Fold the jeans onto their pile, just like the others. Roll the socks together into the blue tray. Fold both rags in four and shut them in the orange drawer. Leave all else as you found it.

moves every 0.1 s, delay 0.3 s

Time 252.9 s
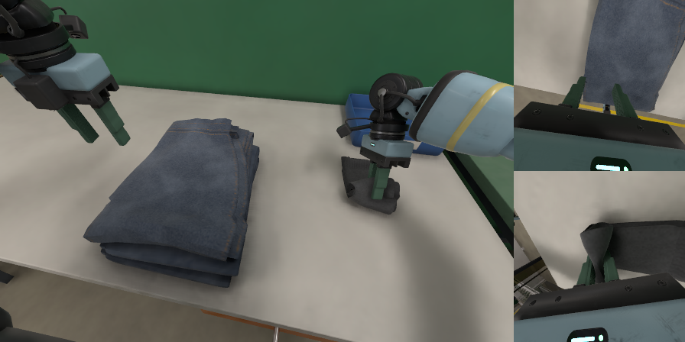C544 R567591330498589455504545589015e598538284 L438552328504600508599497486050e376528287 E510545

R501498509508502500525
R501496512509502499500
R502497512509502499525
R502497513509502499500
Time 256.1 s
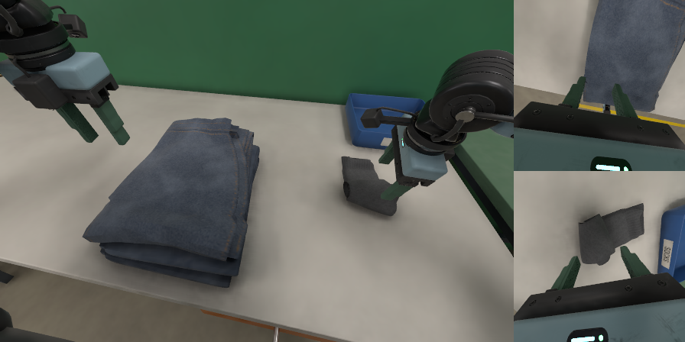C544 R567578330506596527522472594074e622525264 L438552328504600508599497486050e376528287 E510545

R499500492 B509500500
R498500489 B511500500
R498500488 B512500500
R497500487 B514500500
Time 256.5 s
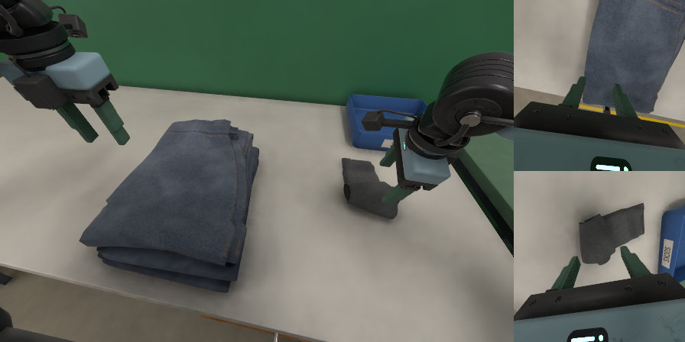C544 R567577327506596527522472594074e623525263 L438552328504600508599497486050e376528287 E510545

R497500486e503496495 B515500500
R497500485 B515500500
R497500484 B515500500
R497500483 B516500500
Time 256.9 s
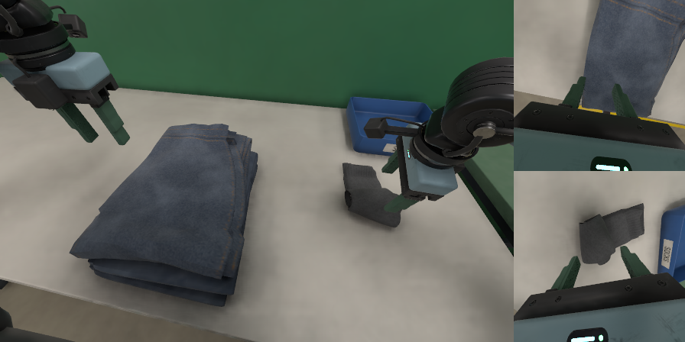C544 R566578322506596527522472594074e624524260 L438552328504600508599497486050e376528287 E510545

R497500484 B516500500
R497500485 B516500500
R497500486 B515500500
R498500486 B514500500
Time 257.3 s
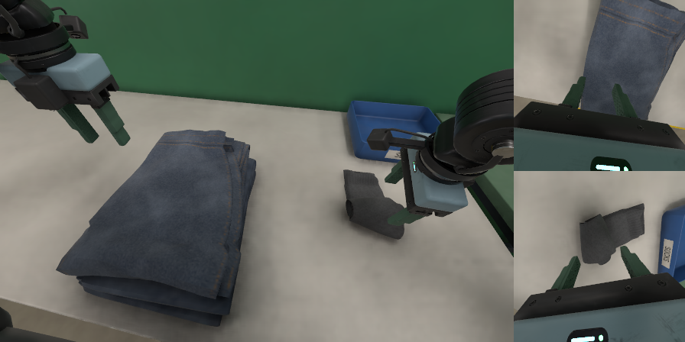C544 R564578315507596527522472593074e626524258 L438552328504600508599497486050e376528287 E510545

R498500487 B513500500
R498500488 B512500500
R498500490 B511500500
R498500492 B509500500
